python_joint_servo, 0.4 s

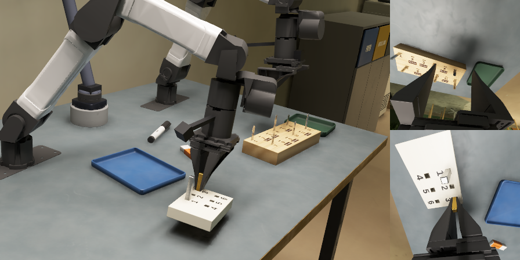R joints 19 36 75 73 97 -77, 460 -229 55, -1 -13 -99, -99 -11 3, 7. L joints 3 18 83 73 89 1, 397 275 124, 12 -3 -99, 5 100 -2, 75. Camera 793 -942 459, -42 84 -35, 87 48 10
right.servo_j([0.331, 0.620, 1.301, 1.277, 1.691, -1.350])
right.gripper.move(0.007)
left.servo_j([0.061, 0.307, 1.445, 1.268, 1.548, 0.015])
left.gripper.move(0.075)

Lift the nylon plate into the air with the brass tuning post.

right.servo_j([0.336, 0.563, 1.288, 1.313, 1.628, -1.054])
right.gripper.move(0.000)
left.servo_j([0.183, 0.129, 1.555, 1.135, 1.475, 0.208])
